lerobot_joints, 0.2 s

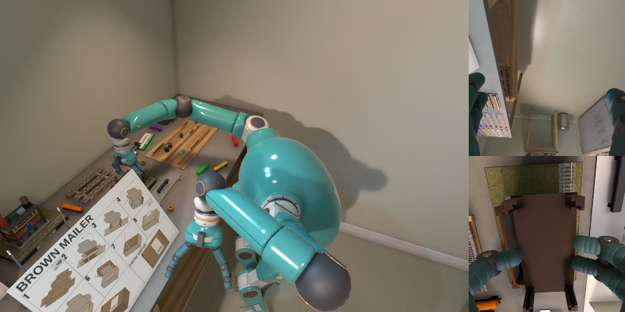R joints 120 47 -76 73 -80 95 76, 594 -97 87, 0 0 -100, -92 39 0, 49, tips 0 -33 132, 12 33 133, -12 33 133. L joints 57 129 3 138 -64 104 -145, 299 381 207, 12 47 -88, -96 27 1, 126, tips 0 75 145, 12 -74 147, -12 -74 147. Torso joints 388. Base. Camera 273 717 866, -9 -77 -63, -100 6 6
{"right_j1.pos": 120.5, "right_j2.pos": 46.8, "right_j3.pos": -76.5, "right_j4.pos": 72.9, "right_j5.pos": -80.3, "right_j6.pos": 94.8, "right_j7.pos": 76.3, "right_grip.pos": 39, "right_thumb_x.pos": 0.0, "right_thumb_y.pos": -33.2, "right_thumb_z.pos": 131.8, "right_index_x.pos": 11.5, "right_index_y.pos": 32.7, "right_index_z.pos": 133.1, "right_middle_x.pos": -11.5, "right_middle_y.pos": 32.7, "right_middle_z.pos": 133.1, "left_j1.pos": 57.1, "left_j2.pos": 128.9, "left_j3.pos": 2.9, "left_j4.pos": 137.7, "left_j5.pos": -63.5, "left_j6.pos": 104.2, "left_j7.pos": -144.7, "left_grip.pos": 100, "left_thumb_x.pos": 0.0, "left_thumb_y.pos": 75.2, "left_thumb_z.pos": 145.4, "left_index_x.pos": 11.5, "left_index_y.pos": -74.1, "left_index_z.pos": 146.5, "left_middle_x.pos": -11.5, "left_middle_y.pos": -74.1, "left_middle_z.pos": 146.5, "t1.pos": 387.9, "forward.pos": 0.0, "left.pos": 0.0, "turn_left.pos": 0.0}

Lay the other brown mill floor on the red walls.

{"right_j1.pos": 120.4, "right_j2.pos": 46.3, "right_j3.pos": -76.5, "right_j4.pos": 71.7, "right_j5.pos": -80.5, "right_j6.pos": 94.7, "right_j7.pos": 75.6, "right_grip.pos": 27, "right_thumb_x.pos": 0.0, "right_thumb_y.pos": -26.2, "right_thumb_z.pos": 129.1, "right_index_x.pos": 11.5, "right_index_y.pos": 27.4, "right_index_z.pos": 131.6, "right_middle_x.pos": -11.5, "right_middle_y.pos": 27.5, "right_middle_z.pos": 131.5, "left_j1.pos": 57.1, "left_j2.pos": 128.9, "left_j3.pos": 2.9, "left_j4.pos": 137.7, "left_j5.pos": -63.5, "left_j6.pos": 104.2, "left_j7.pos": -144.7, "left_grip.pos": 100, "left_thumb_x.pos": 0.0, "left_thumb_y.pos": 75.2, "left_thumb_z.pos": 145.4, "left_index_x.pos": 11.5, "left_index_y.pos": -74.1, "left_index_z.pos": 146.5, "left_middle_x.pos": -11.5, "left_middle_y.pos": -74.1, "left_middle_z.pos": 146.5, "t1.pos": 387.9, "forward.pos": 0.0, "left.pos": -0.1, "turn_left.pos": 0.0}
